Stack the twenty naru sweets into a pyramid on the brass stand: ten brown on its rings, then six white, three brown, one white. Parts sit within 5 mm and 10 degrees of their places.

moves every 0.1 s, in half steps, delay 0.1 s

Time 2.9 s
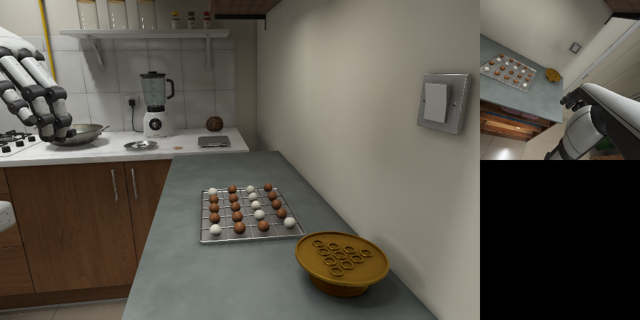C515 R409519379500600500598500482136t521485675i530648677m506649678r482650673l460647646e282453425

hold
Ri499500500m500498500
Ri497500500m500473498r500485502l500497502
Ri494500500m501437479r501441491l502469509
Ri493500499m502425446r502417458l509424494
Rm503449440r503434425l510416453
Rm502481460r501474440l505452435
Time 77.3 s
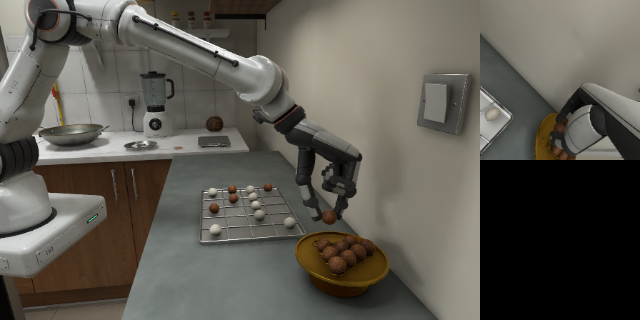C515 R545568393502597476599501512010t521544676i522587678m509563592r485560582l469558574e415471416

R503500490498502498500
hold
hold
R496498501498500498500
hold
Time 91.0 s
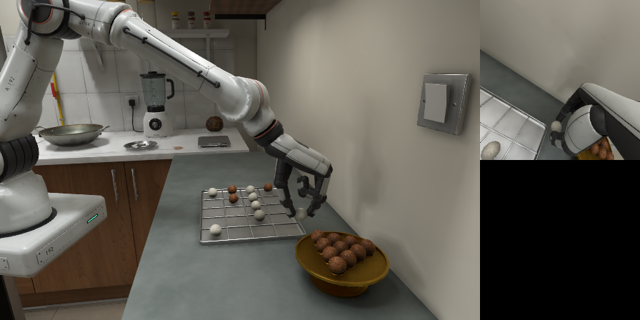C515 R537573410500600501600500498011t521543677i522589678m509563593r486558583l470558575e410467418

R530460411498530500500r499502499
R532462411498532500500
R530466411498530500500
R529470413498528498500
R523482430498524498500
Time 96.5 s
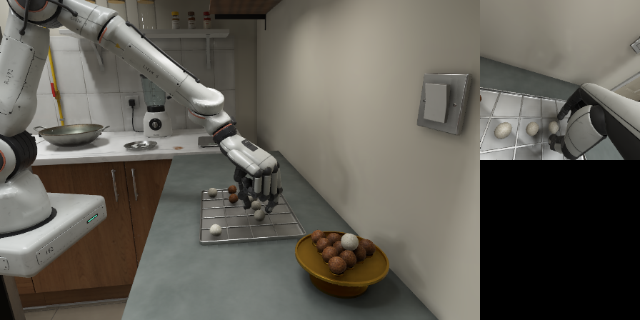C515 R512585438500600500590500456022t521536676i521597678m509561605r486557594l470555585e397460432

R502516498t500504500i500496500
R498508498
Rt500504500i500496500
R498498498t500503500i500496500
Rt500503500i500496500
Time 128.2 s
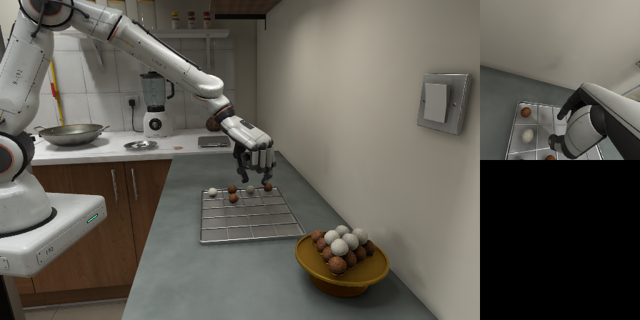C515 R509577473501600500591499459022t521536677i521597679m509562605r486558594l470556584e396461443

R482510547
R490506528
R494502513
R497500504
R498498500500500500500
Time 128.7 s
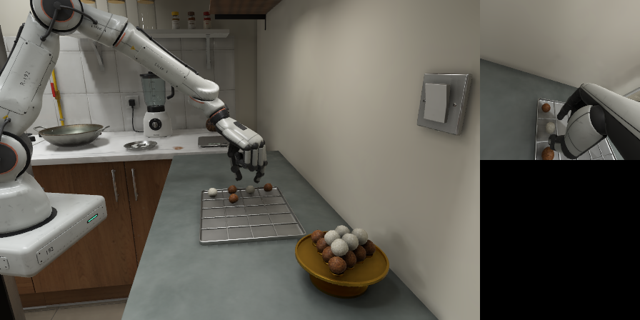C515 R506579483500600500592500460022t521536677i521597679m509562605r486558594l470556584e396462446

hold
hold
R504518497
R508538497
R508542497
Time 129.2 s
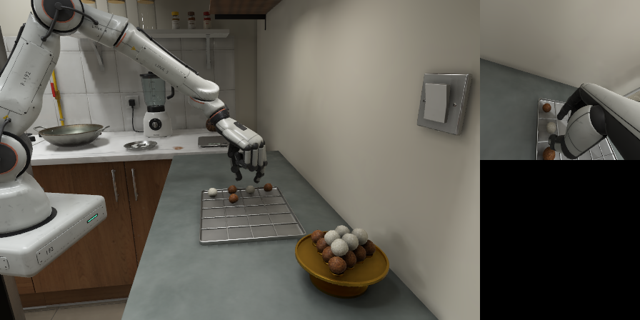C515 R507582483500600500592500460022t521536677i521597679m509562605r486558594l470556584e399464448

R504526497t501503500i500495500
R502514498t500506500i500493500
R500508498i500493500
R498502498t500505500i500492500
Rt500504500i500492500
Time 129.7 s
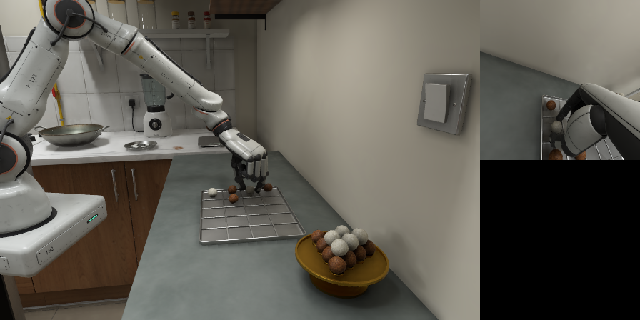C515 R508588483500600500592500460013t521541677i522591679m509562605r486558594l470556584e401465449

Rt500502499i500496498
Rt500506498i501493497m500500497r500500497l500500498
R498498498t501507498m500499495r500500496l501500496
R499484496t501508498m500500495r500500496l501501496
R502468488500498500500i501494499m500500495r500500496l501501496
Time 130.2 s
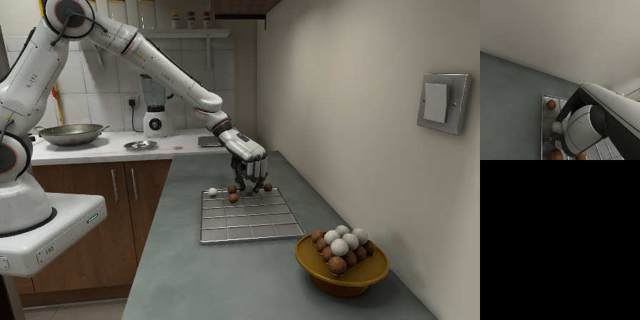C515 R508588482500600500592500460012t521541677i522588678m509561601r486557590l470556581e401465449

R511458460500492500500m500500496r500500496l501501497
R521458431500486500500i501493498m500500496r500501496l500501497
R528460407500478498500m500500496r500501496l500501497
R531464401498472498500m500500496r500501496l500501497
R531466401498472498500
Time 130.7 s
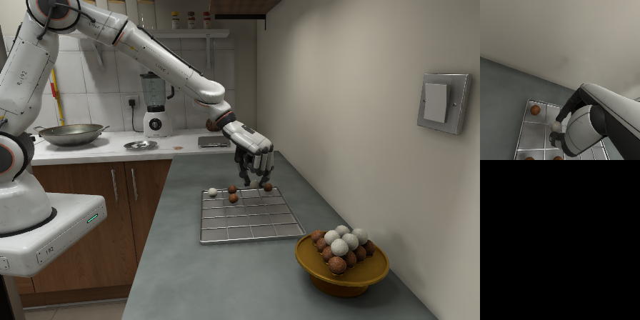C515 R513578467500600499596499472012t521542676i522588678m509562595r486558584l470558576e396460438

R529468403498472498500m500501498r499502498
R526472412498474498500
R524474422500478498500
R523478428500480498500
R523480428498480498500
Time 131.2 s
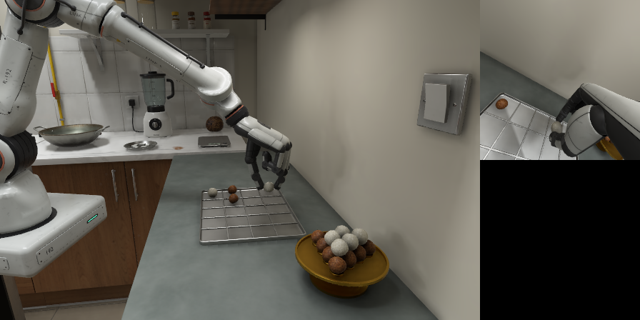C515 R521571444501600498600499496012t521542676i522588678m510563592r485560582l469558575e396459429

R521482431498480498500
R521482431498480498500
R522478424498478500500
R523480418498476500500
R527480414498476498500
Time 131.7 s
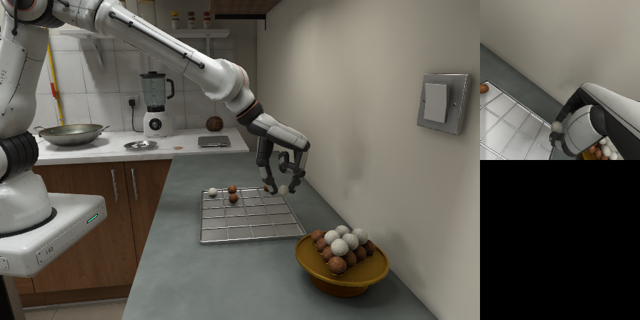C515 R528566424502600497599499516012t521542676i522588678m510563592r485560582l469558575e401461422

R530480405498472498500
R533478399498470498500
R534482393498470500500
R530488405498474500500
R522494424498478498500
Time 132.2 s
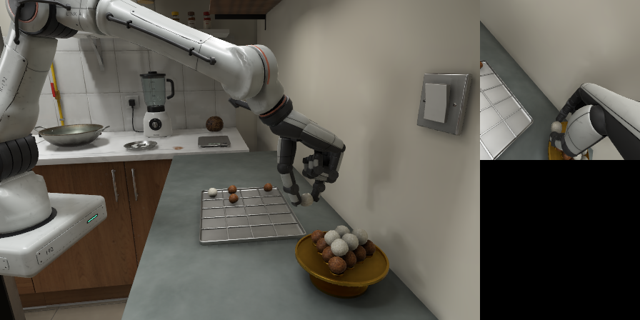C515 R537561398503600496591499541012t521542676i522588678m510563592r485560582l469558575e413470409

R515496446498484498500
R508500467498492500500
R504502483500496500500
hold
R498498498
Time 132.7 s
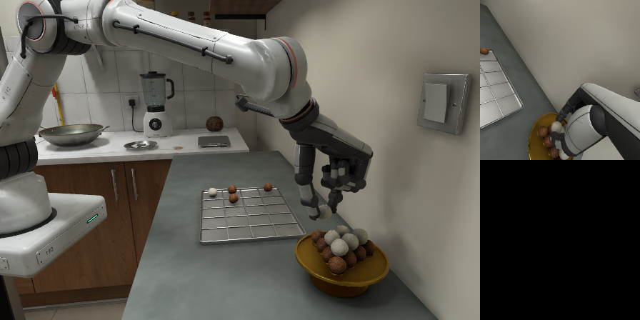C515 R541561387504600496586499551012t521542676i522588678m510563592r485560582l469558575e417476404

hold
hold
R500516498
R499530496
R499536496
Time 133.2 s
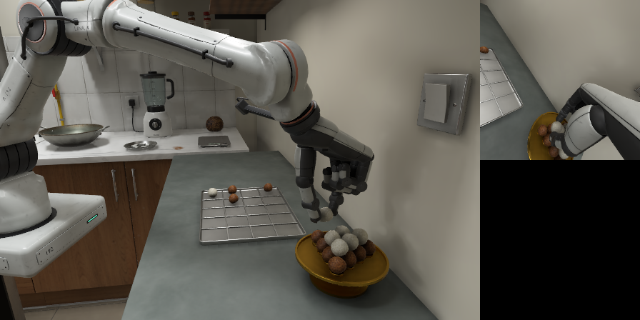C515 R541565387503600496586499551012t521542676i522588678m510563592r485560582l469558575e418477404

R501524496
R499516496
R500510498t501505499i501495499
R500506498t500502500i500498500
Rt500499500i500501500
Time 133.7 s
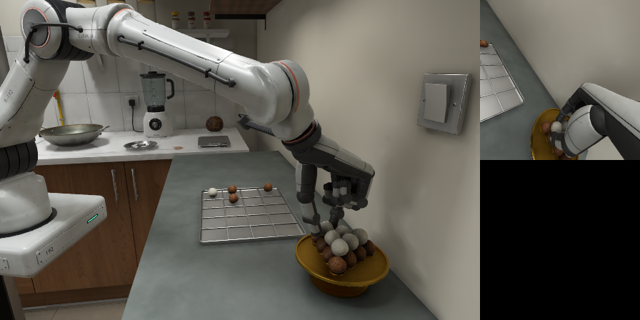C515 R541570386503600496586499551013t521542677i522589679m510563592r485560582l469558575e420478403

Rt500499500
R498498500t500498500i500502500
Rt500497500i500502500
Rt500497500i500503500
Rt500499500i499504500m500500503r500499502l500499502
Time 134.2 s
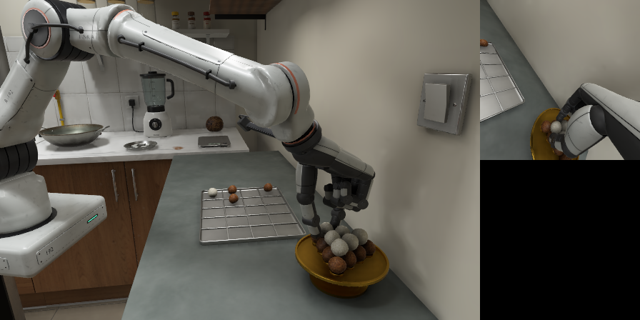C515 R542570386504600495586499551018t521538677i522592679m510563592r485560582l469558575e420478403

R498490500t500499500i499504500m500497505r501497504l501497504
R496476501t500499500i499503500m500497506r501496505l501497505
R489466512500502500500m500498506r500497505l501498504
R476468533500506500500t500499500m499500503r500500503
R462478560500510500500m499500503r500500503l501500503
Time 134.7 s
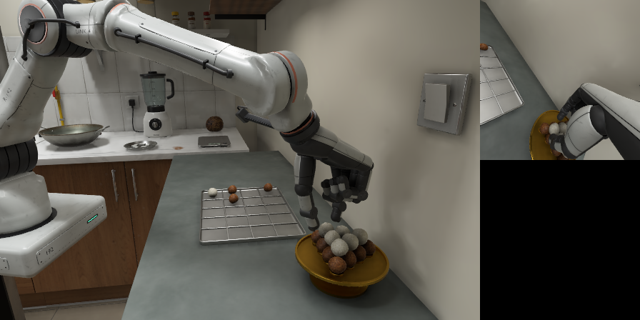C515 R539565389504600496587499549020t521537677i521597679m509560600r486556589l470554581e416474405

R450492577500514500500m500500503r500500503
R445504588502518500500l500500502
R443510588502520502500m500501502r500501502l500501502
R443512588502518502500m499501502
R443514588502518502500r500501502
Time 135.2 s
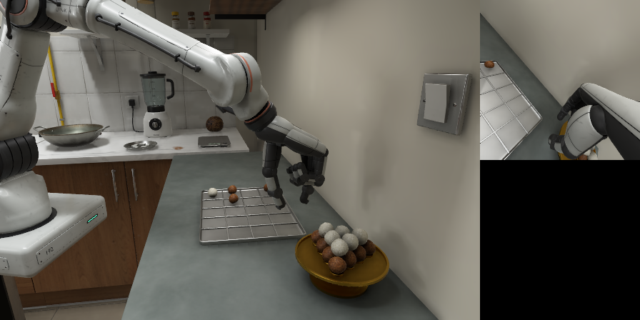C515 R526566412503600496594498534020t521537677i521597679m509560603r486556592l470555584e401462417

R441516589502518502500m500501502
R443516586502518502500m500502502
R445518586502518502500
R450516579502516502500
R455514571502516502500
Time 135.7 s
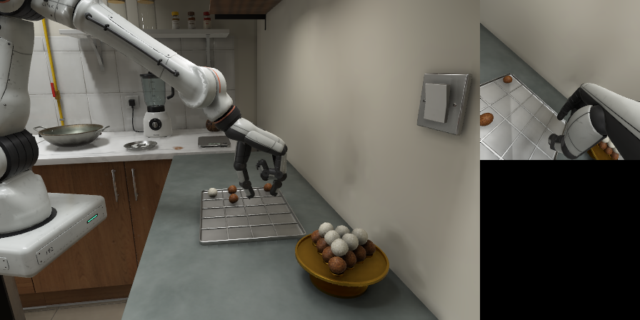C515 R511571435502600497598498517021t521537677i521597679m509562605r486557594l470555584e388456426

R458514564504514501500
R460514562504514501500
R461514558502514502500
R463512557502514502500
R461514558502512502500
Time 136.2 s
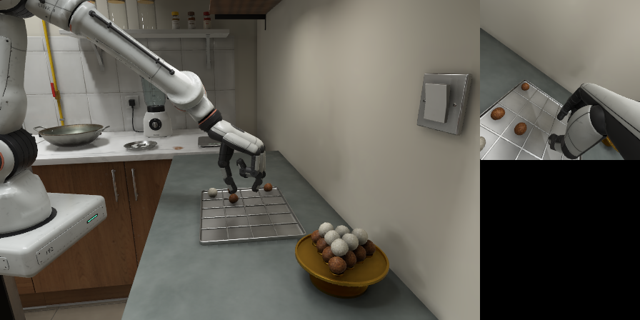C515 R501575452501600499600499504021t521537677i521597679m509562605r486557594l470555584e382454430

R463514557502512502500
R466514551502512502500
R471512542502510502500
R478510529500508502500
R486506516
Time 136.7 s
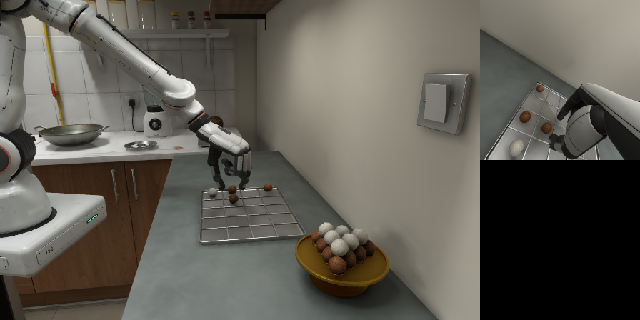C515 R493578464500600500600500494021t521537677i521597679m509562605r486557594l470555584e380454433

R493502507
R498500500502500500500i500500499r499500500
Ri501500499m499500500
hold
hold
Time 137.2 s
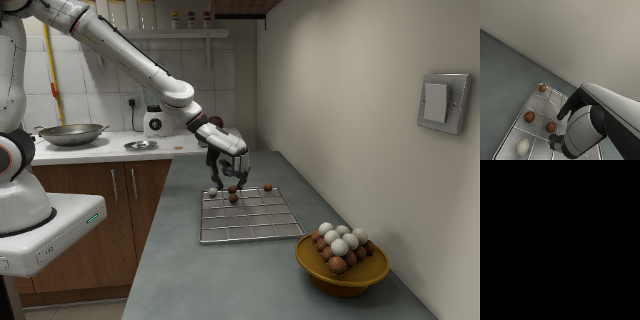C515 R492579466500600500600500494021t521537677i522596678m508562605r486557594l470555584e380454433

R498498498
hold
R497498496
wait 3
R504520499
R510540499
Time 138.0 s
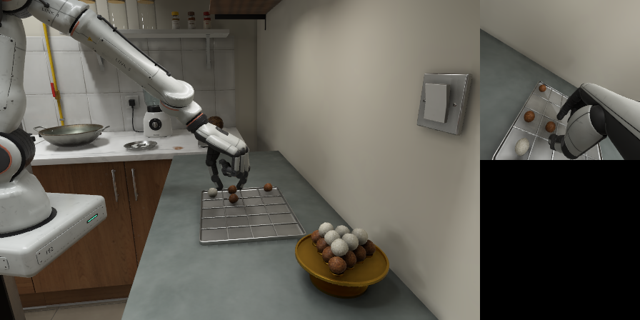C515 R492579465500600500600500494021t521537677i522597678m508562605r486557594l470555584e381454433

R510542499
R506528499t500503500i499499500
R502514498t500505500i499497500
R500508498t500505500i500497500
Rt500504500i500496500
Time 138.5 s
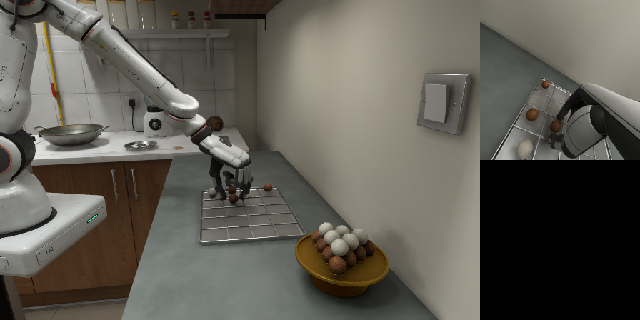C515 R494588465500600500600500494017t521540677i522595678m508562605r486557594l470555584e387456435

Rt500504500
Rt500504500i500496500
Rt500504500i500496500
R499496496t500501499i500499499
R499484496t500505498i500495498m500500497r500501497l500500498
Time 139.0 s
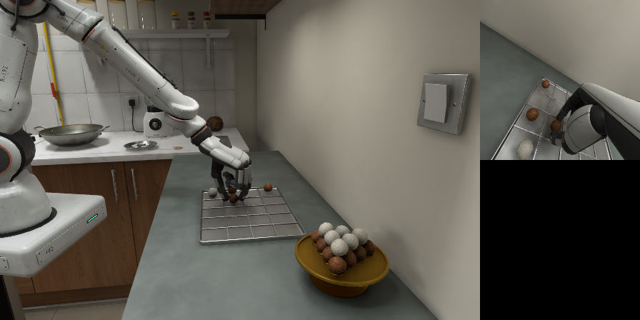C515 R494588465500600500600500494011t521544677i522592678m508562605r486557594l470555584e387456435

R503470490m501500495r500500496l501500496
R516462468500502500500r500500496l501501496
R528460442500504500500t501505499m501500495r500500496l501501496
R540460424500508500500m500500496r500501496l501501496
R545462415500510500500m500500496r500501496
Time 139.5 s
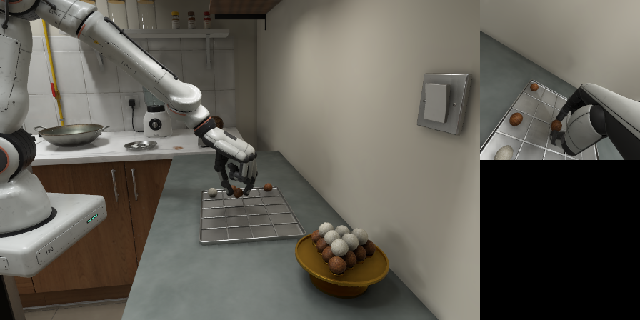C515 R500579455500600500600500491011t521545676i522592677m509562598r486557587l470557578e384455432

R547464411500510500500m500500496r500501496l500501497
R546464409498510500500
R546464409498510500500t500505499m500501497r500501497l500501498
R547466411498510498500
R548468409498510498500m500501498r500502498l500501499
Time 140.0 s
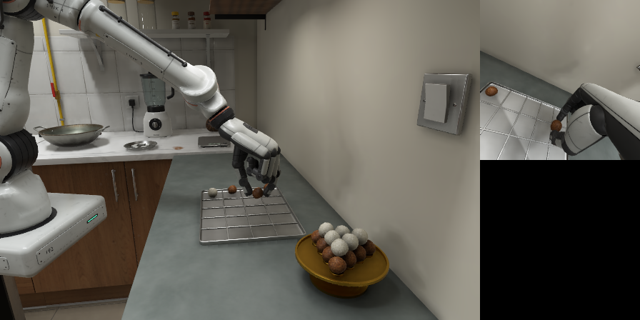C515 R513570431500600501598500481011t521545676i522592677m509563593r486558582l469558575e389456427

R548468409500512498500
R548470409500512498500
R546470409498510498500
R546472409498510498500
R547472411498510498500
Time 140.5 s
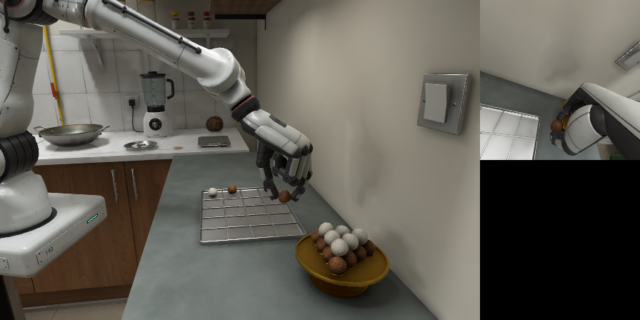C515 R527562407500600501596501472011t521545676i522592677m509563592r486560581l469559574e398460421

R548474409498510498500
R548476409498510498500
R548480409498512498500
R547482413498510498500
R537488428498508498500
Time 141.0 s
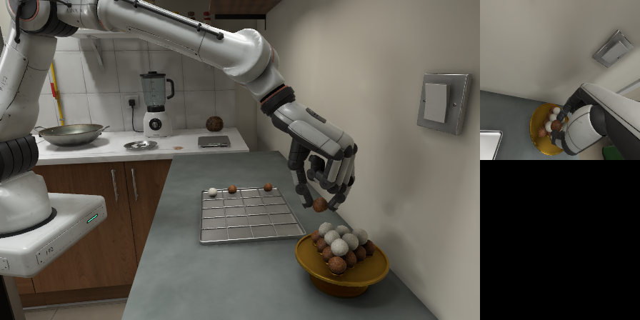C515 R541557382499600501593501463011t521545676i522592677m509563592r486560581l469559574e410468413

R526494450498506498500
R516498470498504498500
R510500483
R503500492500502498500
hold
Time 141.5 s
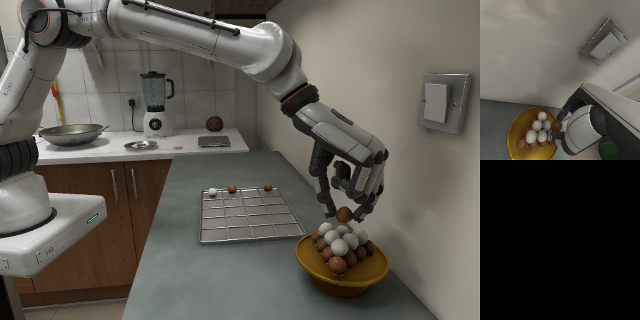C515 R545557374500600501592501460011t521545676i522592677m509563592r486560581l469559574e415472410

hold
R498498500498500498500
hold
hold
hold
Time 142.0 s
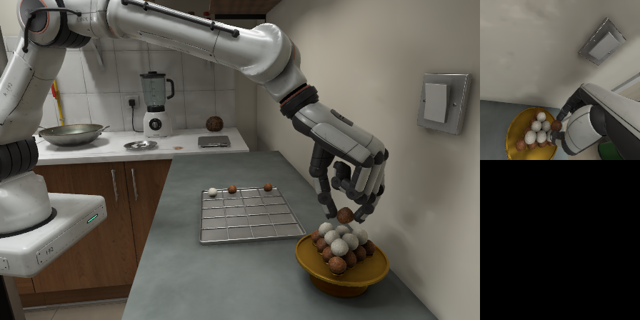C515 R545557374500600500591500459011t521545676i522592677m509563592r486560581l469559574e415472410

hold
hold
R498496502
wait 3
R494512503
R494524503
R494528503
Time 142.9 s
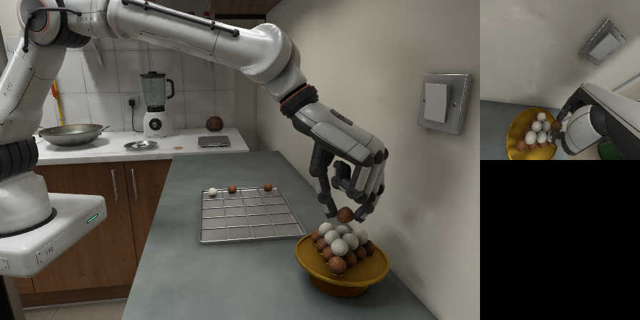C515 R545558374500600500591500460011t521545676i522592677m509563591r486560581l469559574e415472410

R496524501
R496518501
R498512500t499503499i500497499
R498504500t500501500i500499500
R498500500t500499500i500501500
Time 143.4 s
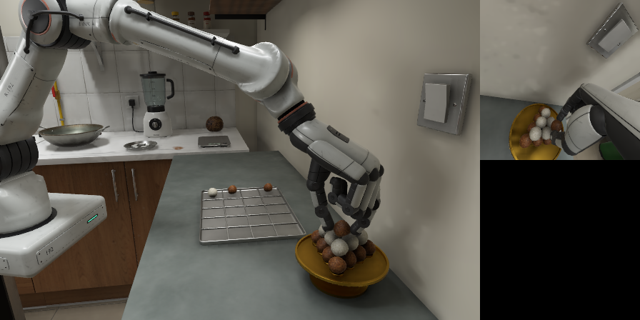C515 R545564374500600500591500460011t521545676i522592677m509563591r486560581l469559574e415472410

R498498500i500501500
Rt500498500i500502500
hold
Rm500500501r500500501
Rt501496500m500501505r500499503l501498505
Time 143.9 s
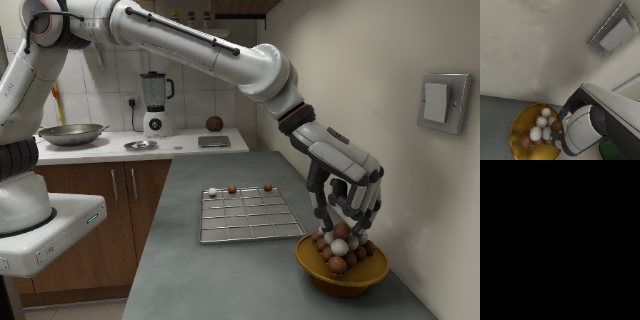C515 R545564374500600500591500460015t521542676i522595678m509563592r486560581l469559574e416473410

R498490500t501494500i500501500m500501506r500496505l500499505
R498476500m499501506r500498508l501498507
R494466515i500501500m499497507l501498505
R487468540t500499500m500498506r499501505l501498504
R481480571m500499505r500500503
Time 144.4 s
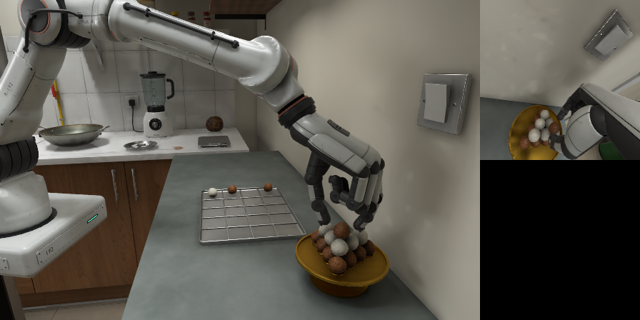C515 R544559377501600500591499460021t521537676i522597678m509562601r486557590l470556583e413470412

R480496589i499500500r500500503l500500501
R477508600500502502500m500500502l500500501
R477514602
R475514602
R475516600
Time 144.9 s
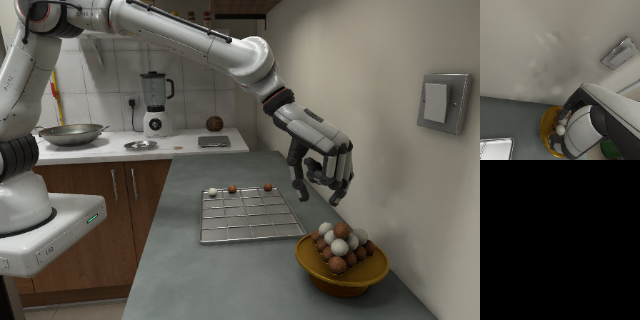C515 R539560402500600499591499458021t521536676i521597678m509561605r486557594l470555585e407465422

R477518598
R477518598
R475520600502502502500
R475518600
R477520600
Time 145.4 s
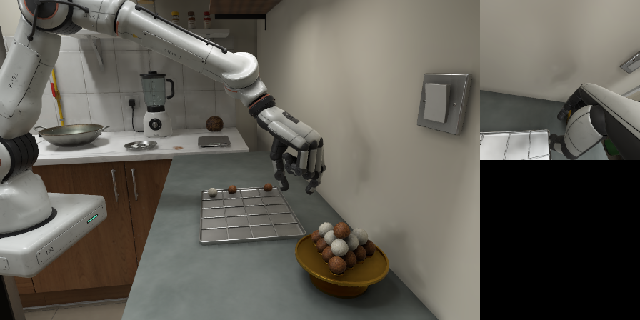C515 R533565429500600500590500457021t521536676i521597678m509561605r486557594l470555585e404463431

R477520598
R475522598
R477520600502500500500
R477520598
R477522598
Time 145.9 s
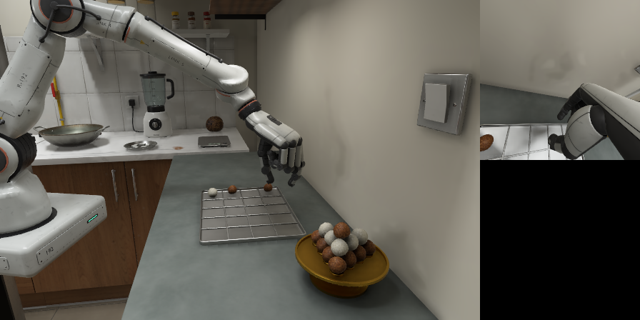C515 R527571457500600500590499457021t521536676i521597678m509561605r486557594l470555585e404465440

R477522598500502500500
R476522594
R477520584
R482514565
R487508542
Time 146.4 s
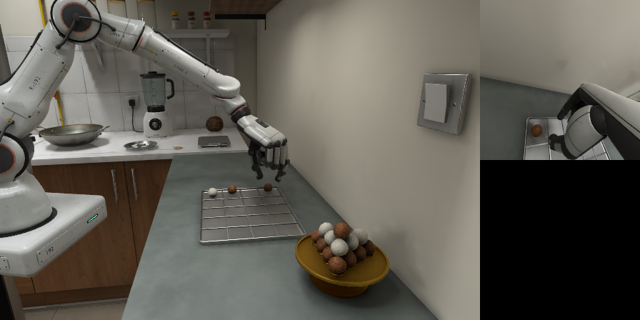C515 R522577482501600499590499456021t521536676i521597678m509561605r486557594l470555585e406468450

R491504525502500502500
R496502513
hold
hold
hold
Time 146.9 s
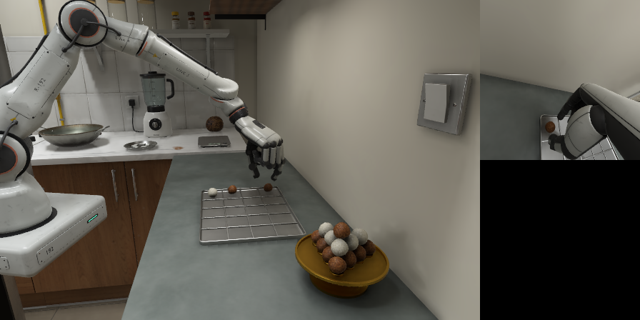C515 R521579487500600500590500456021t521536676i521597678m509561605r486557594l470555585e407469452

hold
hold
R497496496
hold
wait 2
R504518499
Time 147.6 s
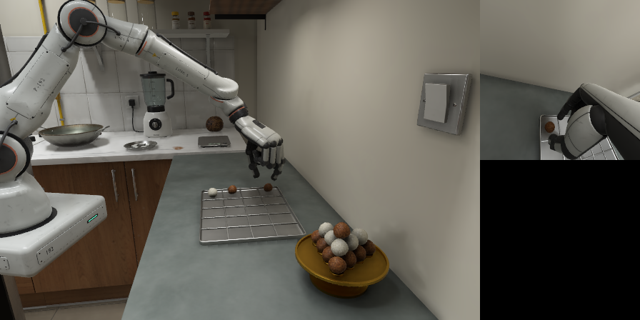C515 R521579487500600500590500456021t521536676i521597678m509561605r486557594l470555585e407469451

R510536499
R510540499
R504528499t500502500i500498500
R500516498t500504500i500496500
R498508498t500504500i500496500
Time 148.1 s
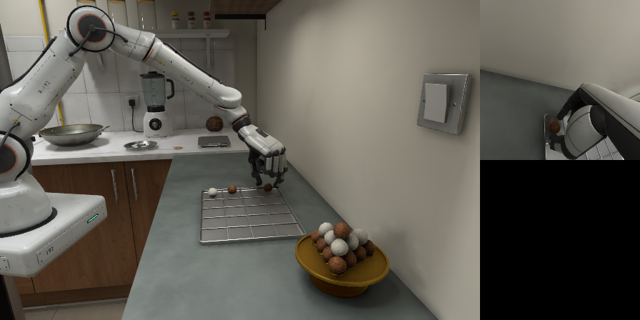C515 R523587487499600500590500456020t521537676i521596678m509561605r486557594l470555585e411473453

Rt500504500i500495500
Rt500503500i500495500
Rt500503500i500495500
R498498498t499503500i500495500
R498496498t499500500i500498500
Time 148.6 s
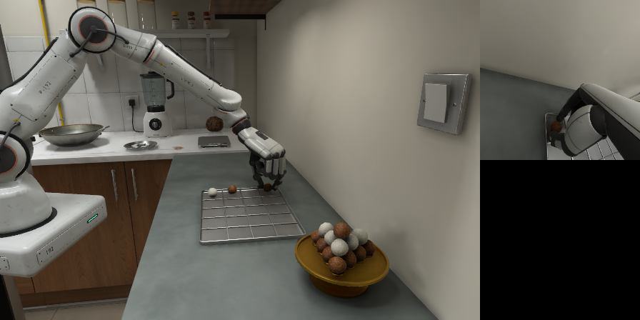C515 R523588487500600500590500456012t522542677i522590678m509561605r486557594l470555585e411473453

R499484496t500504499i500495499m500500498r500500498l501501498
R500470488t501506498i501494498m500499495r500500496l501501496
R509458458t501508498i501493498r500500496
R517458429m500500495r500500496l501501496
R524458410m500500495r500500496l501501497
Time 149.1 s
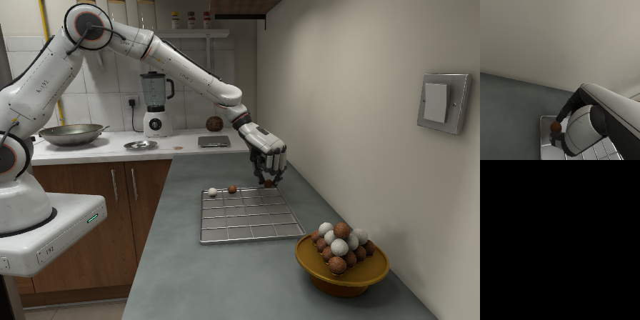C515 R524581481500600500590500456010t521543676i522589678m509561601r486557590l470556581e409470449

R525460402498500502500t501507499m500500496r500500496l500501497
R527460398m500500496r500501496l500500497
R527462398m500501496r499501496l500501497
R527464398498500500500
R526466396m500501498r499502498l500501498
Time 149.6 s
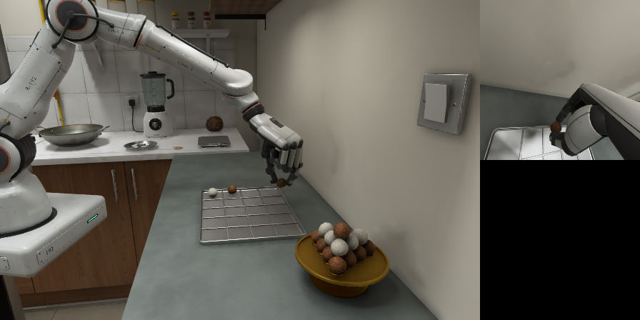C515 R532571455499600499590501456011t521543677i522589678m510562593r486558583l470558575e408467438

R527468398498502500500
R528466395498502500500
R526468396
R526470396498500500500
R526470396498500500500
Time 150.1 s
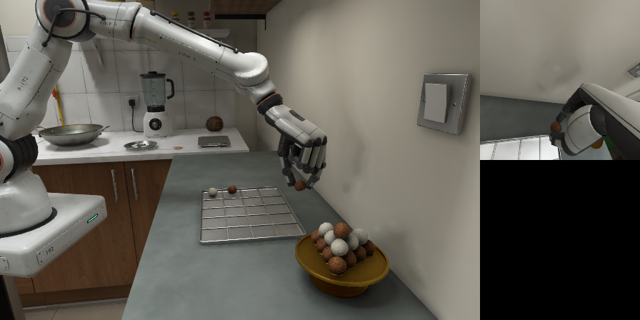C515 R540563427497600499590502456011t521543677i522589678m510563592r486559582l469559574e411468429

R528470395498502500500
R528472395498502500500
R526476396
R526478396498500500500
R527480398
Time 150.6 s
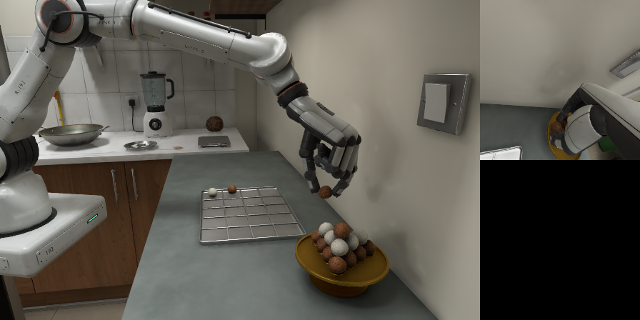C515 R548557399495600498589503455011t521543677i522589678m510563592r486559582l469559574e418473419

R521488416498502500500
R516494437
R509496460
R503498477
R501500490
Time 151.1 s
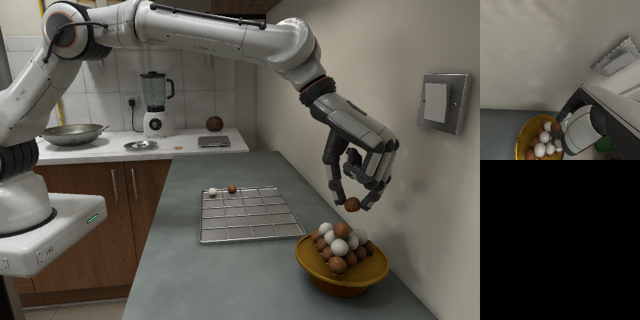C515 R552555381495600497589504455011t521543677i522589678m510563592r486559582l469559574e423478413

hold
R498498500
hold
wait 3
R498498502
hold
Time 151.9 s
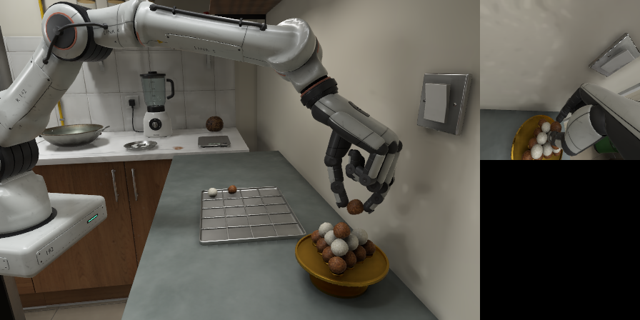C515 R553555380495600497589503455011t521543677i522589678m510563592r486559582l469559574e423479413

hold
hold
R496516497
R494532497
R494536497
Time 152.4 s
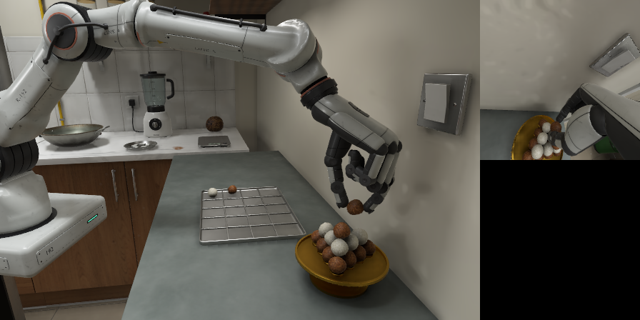C515 R552558380495600497589503455011t521543677i522589678m510563592r486559582l469559574e423479413

R494526497
R496516497
R496510497t501505499i500495499r500501499
R496506499t500502500i500498500r500500499
Rt500499500i500501500r500499500
